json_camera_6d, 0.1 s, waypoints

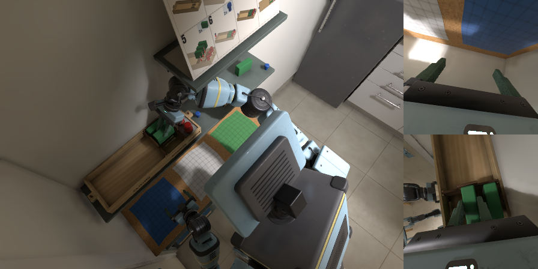R -162 -14 934, -37 73 57, -70 -62 34, 29. L -123 323 1098, -56 -26 79, -70 65 -28, 110. Base. Camera 1978, -4 -44 -90
{"right": {"position": [-0.162, -0.014, 0.934], "rotation": [-0.605, 0.275, -0.747, -0.704, -0.623, 0.341], "gripper": 0.029}, "left": {"position": [-0.123, 0.323, 1.098], "rotation": [0.443, 0.712, 0.545, -0.702, 0.653, -0.283], "gripper": 0.110}, "base": [0.000, 0.000, 0.000]}

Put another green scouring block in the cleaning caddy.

{"right": {"position": [-0.161, -0.012, 0.939], "rotation": [-0.606, 0.275, -0.747, -0.704, -0.623, 0.341], "gripper": 0.027}, "left": {"position": [-0.123, 0.323, 1.098], "rotation": [0.443, 0.716, 0.539, -0.707, 0.649, -0.281], "gripper": 0.110}, "base": [0.000, 0.000, 0.000]}
